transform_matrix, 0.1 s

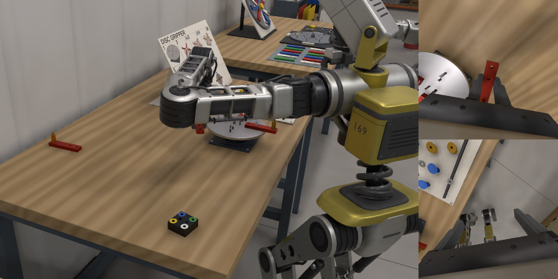R 378 -189 162, 0 0 -100, 0 -100 0, 110. L 306 368 100, 0 0 -100, 24 97 0, 24. Base. Camera -810 827 662, 81 -36 -45, -38 -92 5
right matrix: 1.000 0.000 0.000 0.378 0.000 -1.000 0.000 -0.189 0.000 0.000 -1.000 0.162; gripper: 0.110
left matrix: -0.971 0.240 -0.002 0.306 0.240 0.971 0.002 0.368 0.003 0.002 -1.000 0.100; gripper: 0.024
base: 0.000 0.000 0.000

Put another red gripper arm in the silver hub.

right matrix: 1.000 0.000 0.000 0.378 0.000 -1.000 0.001 -0.189 0.000 -0.001 -1.000 0.162
left matrix: -0.998 -0.067 -0.002 0.334 -0.067 0.998 0.001 0.338 0.002 0.001 -1.000 0.108; gripper: 0.000
